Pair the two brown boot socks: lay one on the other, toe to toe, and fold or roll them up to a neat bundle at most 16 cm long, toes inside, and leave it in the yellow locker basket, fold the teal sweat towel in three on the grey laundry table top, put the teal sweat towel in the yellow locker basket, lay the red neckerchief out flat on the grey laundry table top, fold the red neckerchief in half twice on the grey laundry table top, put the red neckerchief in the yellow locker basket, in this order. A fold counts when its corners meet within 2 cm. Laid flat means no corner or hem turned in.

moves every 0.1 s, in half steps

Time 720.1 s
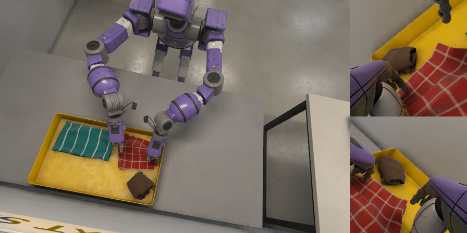C569 R463740307500600501504501400062t515494625i515600626m506544574r490541566e430703399 L499760297500600501527499596045t515494624i514412625m506457574r490460567e565701367

L500542500e491514500
L500526500
L502512499
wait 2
Li501500500
hold
Li501501500
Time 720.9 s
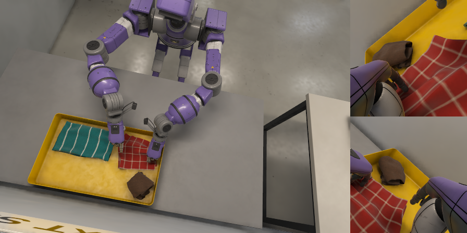C569 R463740307500600500504500400062t515494625i515600626m506544574r490541566e430703399 L499764297501600501527499596045t515494624i515412625m506457574r490460567e564704367

L500504500
L500506500
L498510501
hold
hold
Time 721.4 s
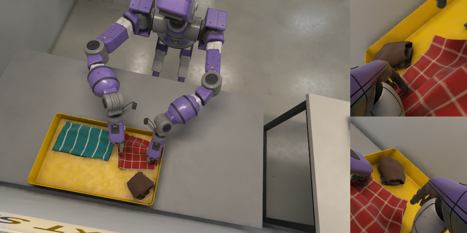C569 R463739307500600500504500400062t515494625i515600626m506544574r490541566e431703399 L499765297500600500527500596045t515494624i515413625m506457574r490460567e564704367

hold
L501510502
L501510502503502501500
hold
L500510500502500499500i500500501
hold
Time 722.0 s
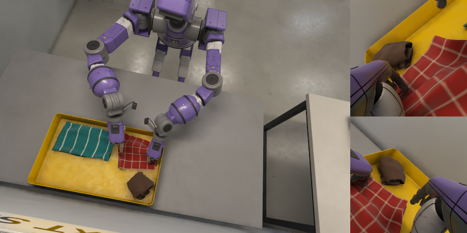C569 R463739307500600500504500400062t515494625i515600626m506544574r490541566e431703399 L499765297499600500527501596044t515494624i515413625m506457574r490460567e564704367

hold
Li501499500
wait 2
Li501498500
L501510502502500499500
hold
L501512502502502499500
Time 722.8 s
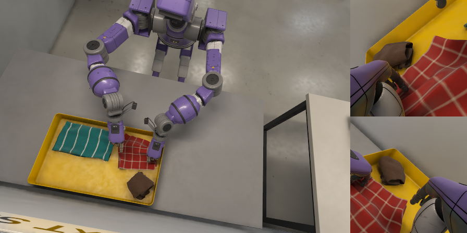C569 R463739307500600500504500400062t515494625i515600626m506544574r490541566e430703399 L499765297499600499527501596045t515494624i515412626m506457574r490460567e565704367

hold
hold
L498510501t500503501i500496500
Lt500510500i501490499
L499512503t500517499i501483498
Lt501521496i501481496
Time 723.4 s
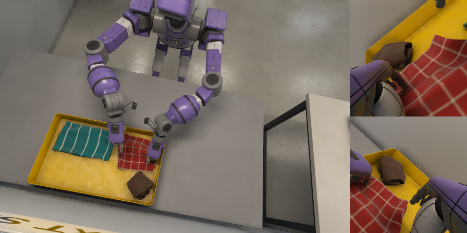C569 R463740307500600500504500400062t515494625i515600626m506544574r490541566e430703399 L499765297500600499528501596059t514503625i516402625m506457574r490460567e565704367

L501510502t502517494i501485495
Lt502511495i501493497
Lt501505497i501499499
L500504500t502499501i500504502
L500506500t501494504i500507503
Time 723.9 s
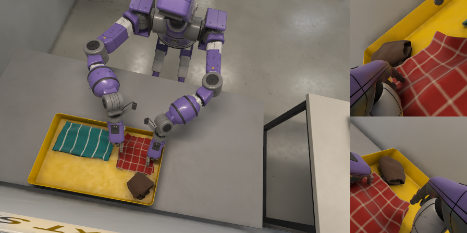C569 R463740307500600500504500400062t515494625i515600626m506544574r490541566e431703399 L499766297500600499528501596083t517521619i516388621m506457574r490460567e565705367

L500508500t501492504i500510504
Lt500492503i500512504
Lt497492503i499513504
Lt497492503i500513504
Lt497493502i500513503
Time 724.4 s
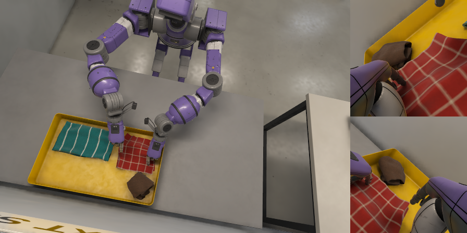C569 R463739307500600500504500400062t515494625i515600626m506544574r490541566e430703399 L499765297499600499528501596074t516515622i515396624m506457574r490460567e565704367

L501514502t498493502i500512503
L501514502
L501512502
hold
Li501508502
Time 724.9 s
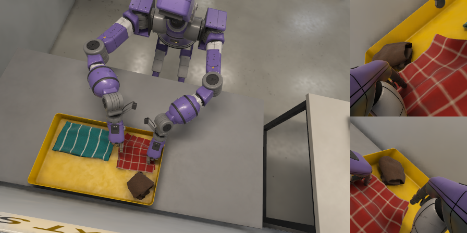C569 R463739307500600500504500400062t515494625i515600626m506544574r490541566e431703399 L499765297499600499528502596067t514511623i515401625m506457574r490460567e565704367

L502512504t501497501
Lt501498501
L501512502i501507501
Lt502500500i501506501
Li501505501
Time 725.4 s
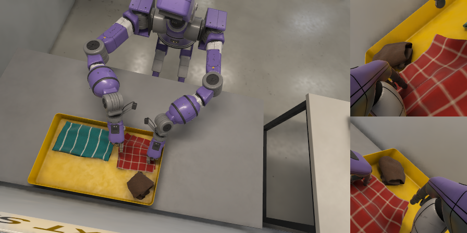C569 R463739307500600500504500400062t515494625i515600626m506544574r490541566e431703399 L499765297499600498528502596066t514510624i515403626m506457574r490460567e565704367

Lt502500500i501504501
L501510502
Lt502500500
Lt501501500
hold
Li501504501
L499512503
Lt500501500i501503501
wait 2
L501510502i501502500
hold
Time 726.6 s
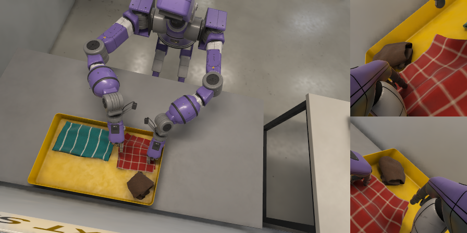C569 R463739307500600500504500400062t515494625i515600626m506544574r490541566e431703399 L499765297499600498528502596068t516512623i516403626m506457574r490460567e565704367

Li501501500
Lt499500500
L499510503i500502501
Lt499499500i500503501
hold
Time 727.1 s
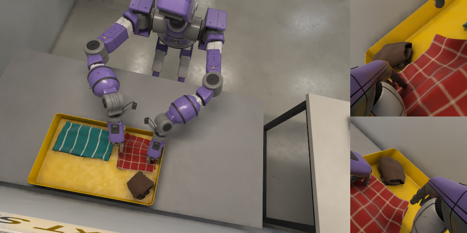C569 R463739307500600500504500400062t515494625i515600626m506544574r490541566e430703399 L499765297499600498528502596068t515513623i515402626m506457574r490460567e565704367

L501512502
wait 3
L501510502t500499500
Li501502501
Lt500498500
hold
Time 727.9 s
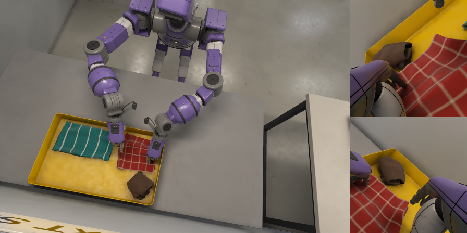C569 R463739307500600500504500400062t515494625i515600626m506544574r490541566e431703399 L499765297499600498528502596066t515511623i515402626m506457574r490460567e565704367

Lt500501500i502501500
Li502500499
Li502499499
hold
L499510503
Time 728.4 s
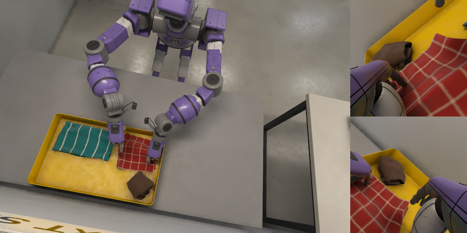C569 R463739307500600500504500400062t515494625i515600626m506544574r490541566e431703399 L499765297499600499528502596069t515512623i516400625m506457574r490460567e565704367

L500510504i501502501
Li501503501
Li501505502
L501510502t501500500i501506502
L502512504i501507502
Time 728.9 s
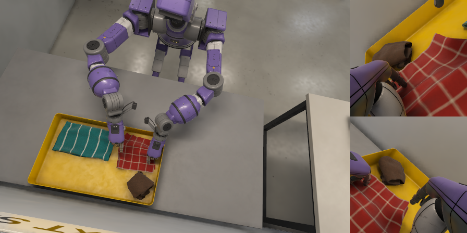C569 R463739307500600500504500400062t515494625i515600626m506544574r490541566e430703399 L499765298499600498528502596069t515512623i516400625m506457574r490460567e566704367

L502512504
L500510504t500499500i500507502
hold
L501512506t500498500i500508502
Lt501497500i501507501
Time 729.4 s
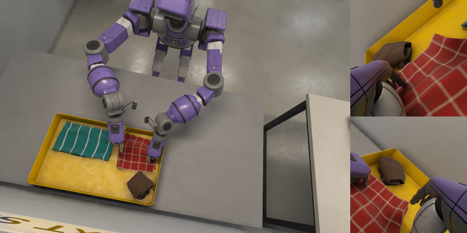C569 R463739307500600500504500400062t515494625i515600626m506544574r490541566e430703399 L499765298499600498528502596068t515511623i515400625m506457574r490460567e566704367

L502510504t502497500
Lt501497501i501506501
hold
hold
hold
Li501506502
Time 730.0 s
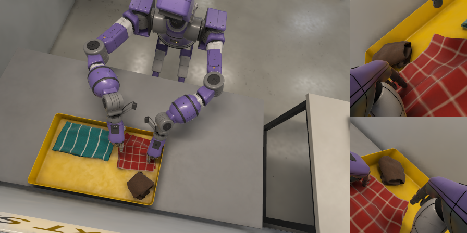C569 R463739307500600500504500400062t515494625i515600626m506544574r490541566e430703399 L499765298499600498528502596065t516508623i515401625m506457574r490460567e566704367

Li501507502
hold
hold
Li501506501
Li501505501
hold
Li500504501
hold
hold
Lt499500500
hold
hold
Li501504501
Li501503501
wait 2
L503512501i501503500
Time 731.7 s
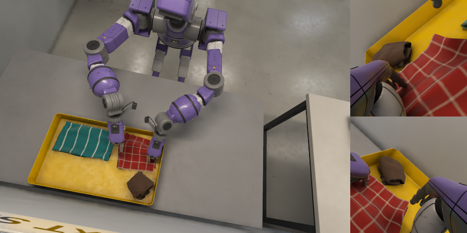C569 R463739307500600500504500400062t515494625i515600626m506544574r490541566e431703399 L499765298499600498528502596064t515508623i515401626m506457574r490460567e566704367

Li501502500
Li501501500
Lt500499500i500502501
Li500503501
hold
